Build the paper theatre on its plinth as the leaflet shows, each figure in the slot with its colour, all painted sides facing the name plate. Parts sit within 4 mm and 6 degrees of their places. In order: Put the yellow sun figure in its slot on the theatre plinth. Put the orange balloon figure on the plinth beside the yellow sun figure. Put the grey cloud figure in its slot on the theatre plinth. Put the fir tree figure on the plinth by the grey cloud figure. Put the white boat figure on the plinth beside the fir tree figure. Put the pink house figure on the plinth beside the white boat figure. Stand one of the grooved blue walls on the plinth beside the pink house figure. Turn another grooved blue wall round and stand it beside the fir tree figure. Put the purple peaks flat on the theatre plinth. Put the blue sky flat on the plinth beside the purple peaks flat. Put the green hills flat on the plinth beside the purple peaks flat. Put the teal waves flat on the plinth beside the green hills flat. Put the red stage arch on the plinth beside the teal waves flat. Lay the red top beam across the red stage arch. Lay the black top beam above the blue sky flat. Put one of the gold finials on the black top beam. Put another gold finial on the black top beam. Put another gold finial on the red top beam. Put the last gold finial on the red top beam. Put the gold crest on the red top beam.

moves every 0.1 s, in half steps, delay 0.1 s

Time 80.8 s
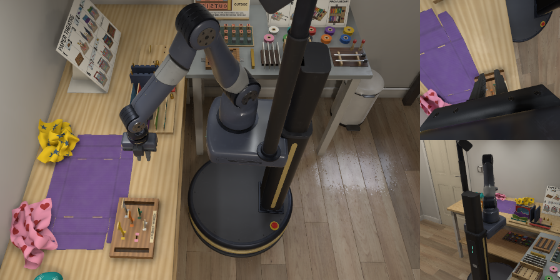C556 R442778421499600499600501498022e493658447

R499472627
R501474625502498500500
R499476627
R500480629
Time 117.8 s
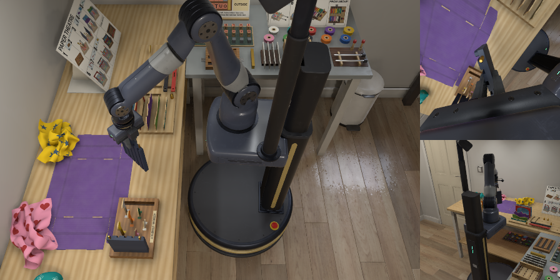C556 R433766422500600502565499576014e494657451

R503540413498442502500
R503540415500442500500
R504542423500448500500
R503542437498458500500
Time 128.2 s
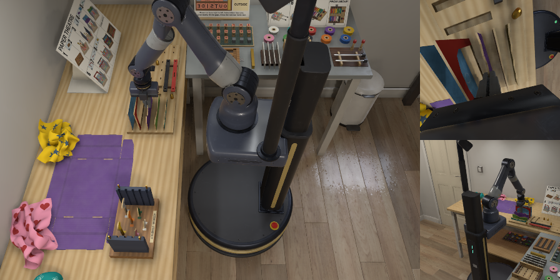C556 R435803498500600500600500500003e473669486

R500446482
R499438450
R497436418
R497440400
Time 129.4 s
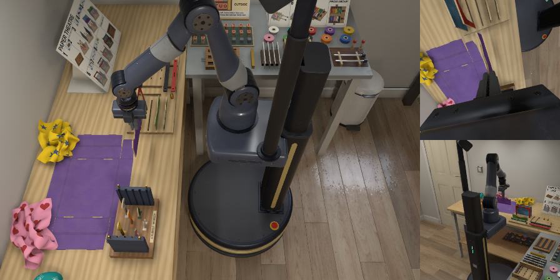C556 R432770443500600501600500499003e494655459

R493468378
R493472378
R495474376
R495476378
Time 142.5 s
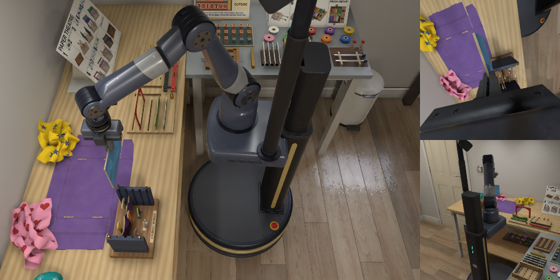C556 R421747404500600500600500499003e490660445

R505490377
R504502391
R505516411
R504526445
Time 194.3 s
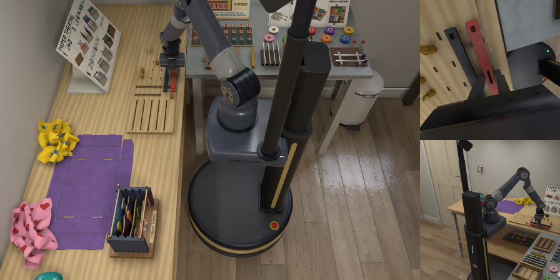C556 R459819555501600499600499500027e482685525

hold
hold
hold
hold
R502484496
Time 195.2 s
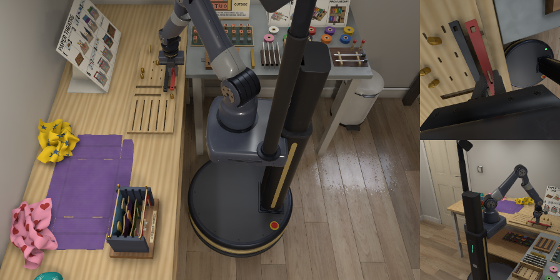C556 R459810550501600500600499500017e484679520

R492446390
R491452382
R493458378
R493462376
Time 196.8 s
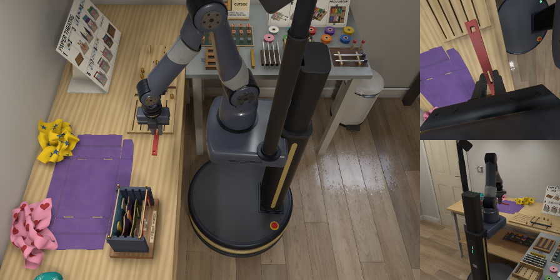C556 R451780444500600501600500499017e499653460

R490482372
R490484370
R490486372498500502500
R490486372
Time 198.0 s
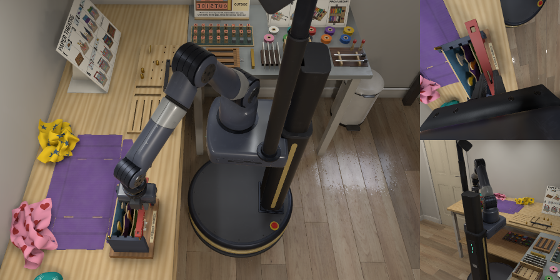C556 R445777370499600501600501498017e491669423

R500512498
R500504502
hold
hold
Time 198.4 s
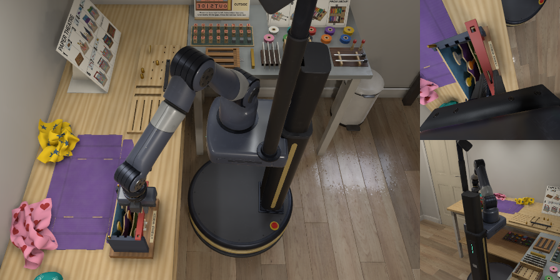C556 R445780369499600500600501498017e490671422

hold
hold
hold
R500498504
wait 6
R502502502
R502504502500498500500
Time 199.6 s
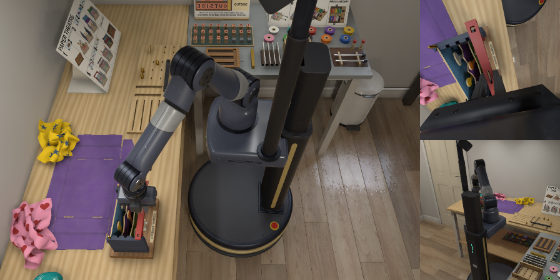C556 R445780369499600500600501498017e490671422

R502508502
R502508502
R502510504
R502510504
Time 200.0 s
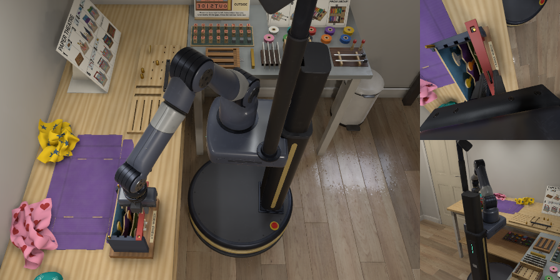C556 R445782369499600500600501499017e489671421

R500508502
R500508502
R500510502
R500510502
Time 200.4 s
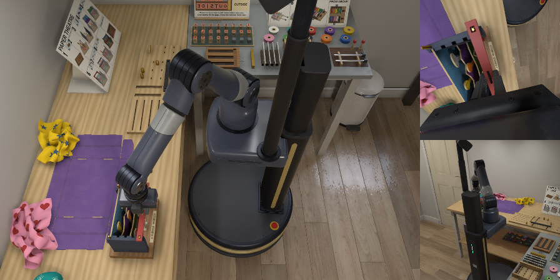C556 R445784369499600500600501499017e488672420

R502510502
R502508502
R500506502
hold
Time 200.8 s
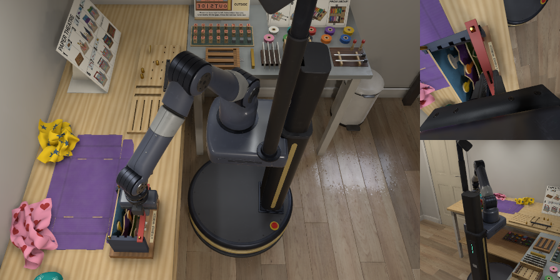C556 R445786369499600500600501499017e488673420

hold
hold
R502498502500500500510
R502498502500500500508
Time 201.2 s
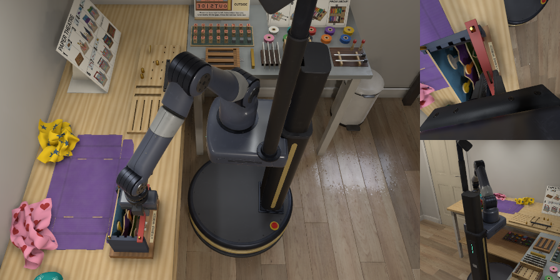C556 R445787369499600500600501499017e488674419

hold
hold
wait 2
R500484502
R501468508
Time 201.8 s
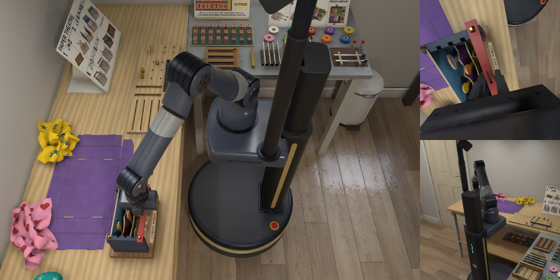C556 R445787369499600501600501499025e488674419

R503458532
R503460562500500500503
R502470594
R503480618
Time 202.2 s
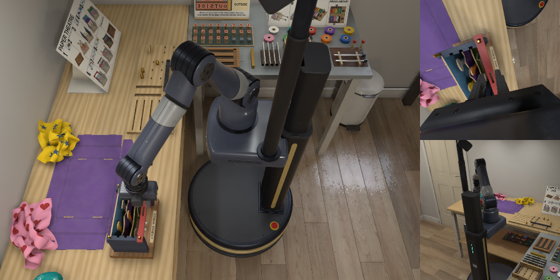C556 R446779376499600500600501499025e490668426

R504490630
R504496632
R504500632
R504504630
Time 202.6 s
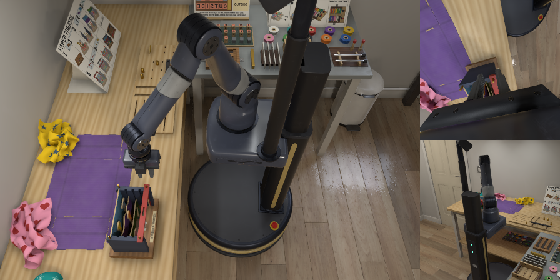C556 R446776403499600500600501499028e494659441

R504506632
R504508630
R502510633
R502512631
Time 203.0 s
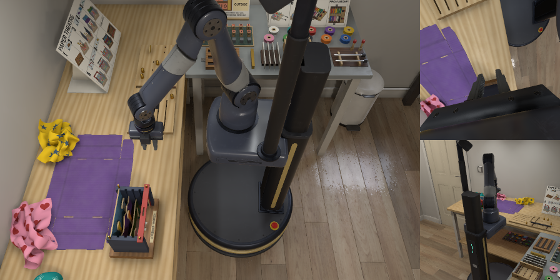C556 R447778432499600500600501499028e498654455

R502514633
R504514630
R502516633
R502518633
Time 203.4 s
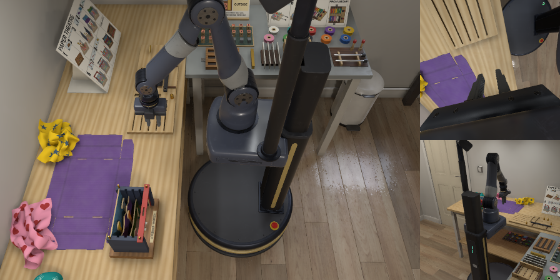C556 R448781460499600499600501499028e498653465

R502520631
R502522631
R502524631
R502524633
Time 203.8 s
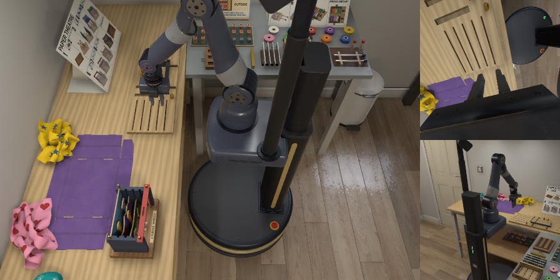C556 R448785488499600499600501499028e494655477

R502526629
R502530629502500498500
R502534629
R502538629
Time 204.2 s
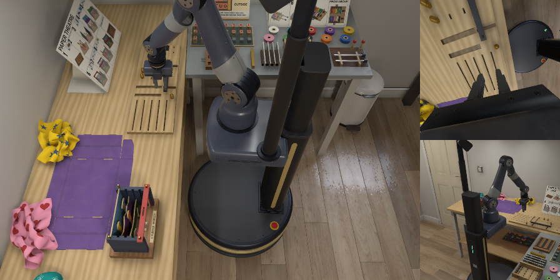C556 R449791516500600499600500499028e488661493

R501542625
R503548622
R501556604
R501558580
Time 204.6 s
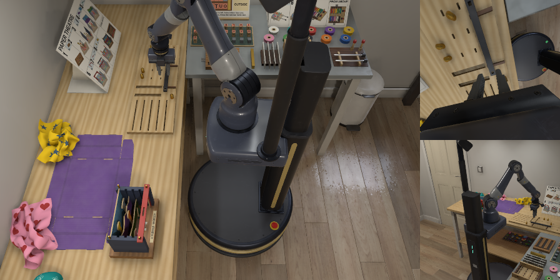C556 R450800544500600498600500499028e484672511

R499552550
R500542522
R499528506
R500514500
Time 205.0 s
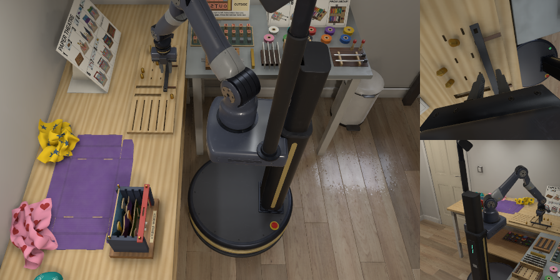C556 R450811555500600499600500499028e481682521

R500506500
hold
hold
hold
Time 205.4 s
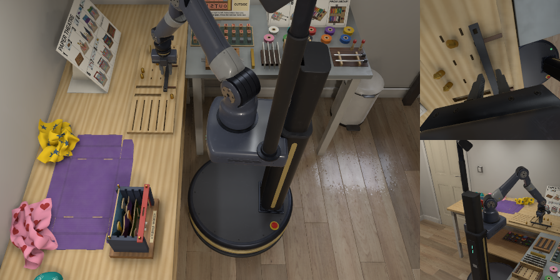C556 R450814556500600499600500499028e480683522

hold
hold
R502500496
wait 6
R500510500500498500500
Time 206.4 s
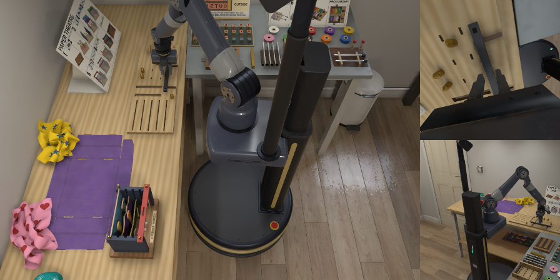C556 R450814555500600499600500499028e480683522

R500522500
R500522500
R500516500
hold
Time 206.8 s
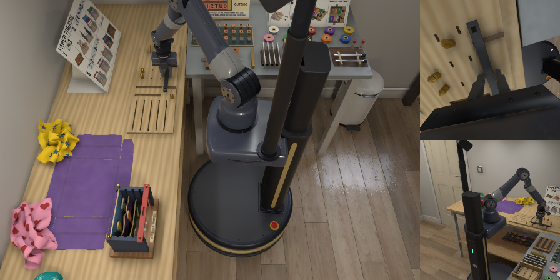C556 R450818556500600499600500500028e479686523

hold
R502498500502500500472
hold
R502498498500500500500
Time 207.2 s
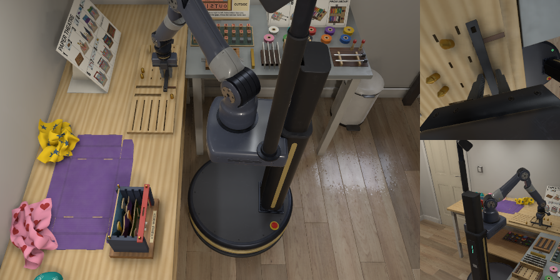C556 R450818556500600500600500500023e478687523

hold
hold
hold
R499484494
R498468484
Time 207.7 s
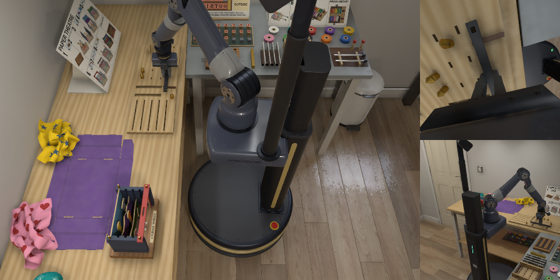C556 R450818556500600500600500500017e478687523

R495454456
R490448427
R485448401
R484454385
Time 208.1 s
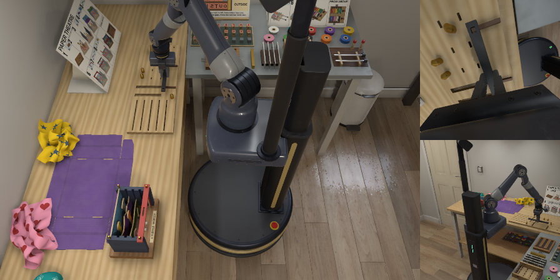C556 R448809546500600500600500500017e480678515

R483458379
R483460379
R483464377498500502500
R483466377
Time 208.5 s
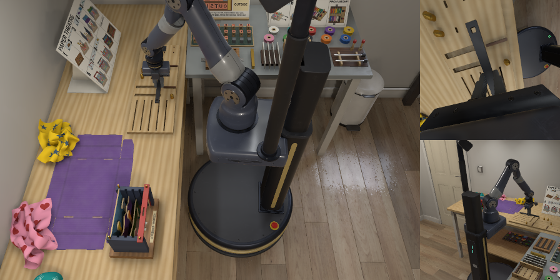C556 R444800521500600501600500500017e480668498

R483468377
R483468377
R483470375
R483472375
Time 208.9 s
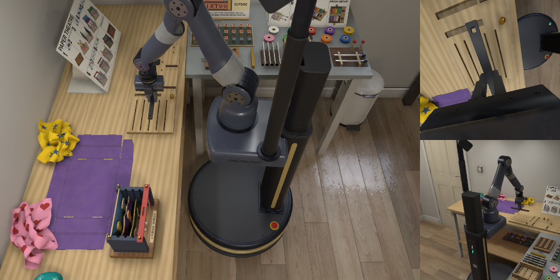C556 R441793494499600501600501500017e483661481

R481474375
R481472375
R481474375
R481476377498502500500
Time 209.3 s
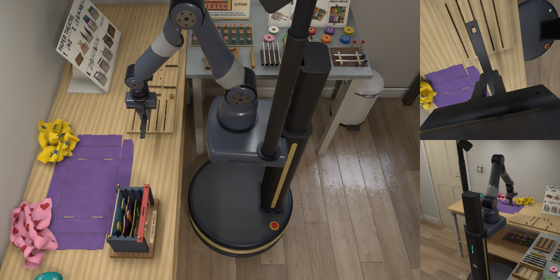C556 R437787467499600501600501500017e485659467

R480476373
R481476375
R481478377
R481480375
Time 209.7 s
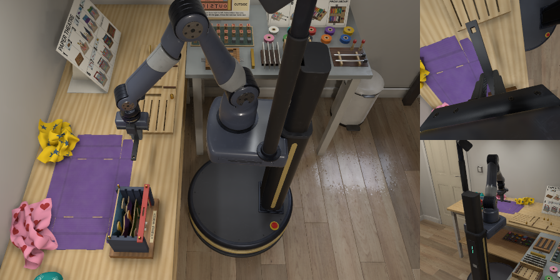C556 R432782439499600501600501499017e486659455

R481480375
R481480377
R481482377
R483486375
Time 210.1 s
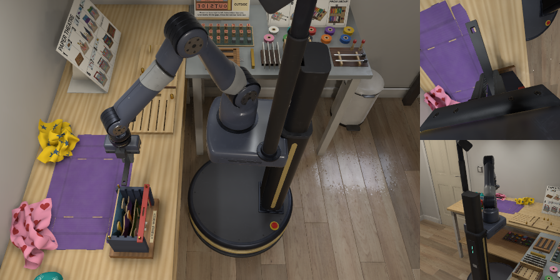C556 R428777412499600501600501499017e484663443

R483488375498500502500
R483490379
R484496391
R486502409
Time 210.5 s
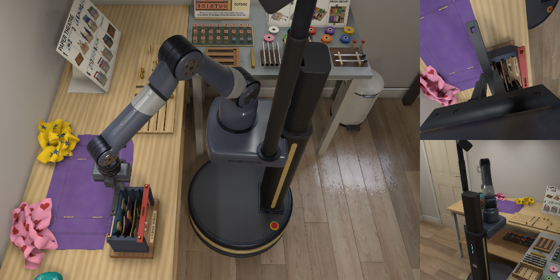C556 R424775384498600501600502499017e481671429

R492512441
R497520470
R499518490
R500512500
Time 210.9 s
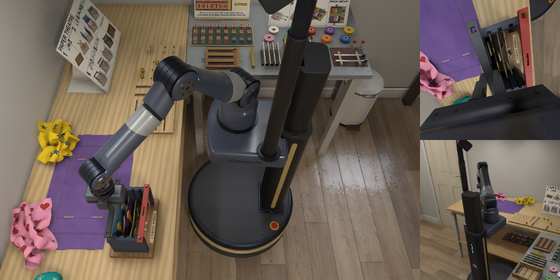C556 R422777370498600501600502499017e478680421

hold
hold
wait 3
R502498504
hold
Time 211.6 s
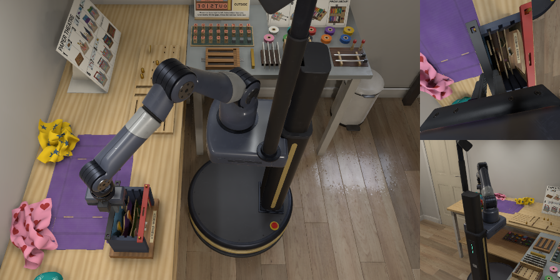C556 R421779369498600501600502499017e477680420

R500498504
hold
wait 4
R502500502
R502504504
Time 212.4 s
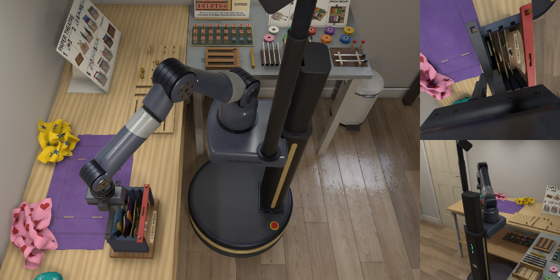C556 R421779370498600501600502499017e477680420

R502506504
R500508502
R500510502
R500510502
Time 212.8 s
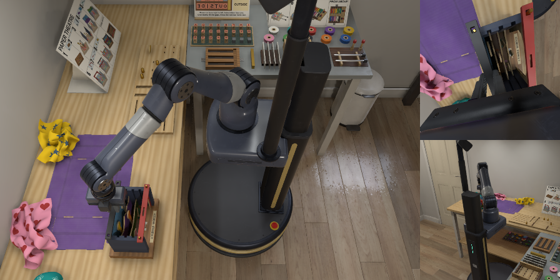C556 R421781370498600501600502499017e477681420

R502508502
R502508502
R502510502
R502510502
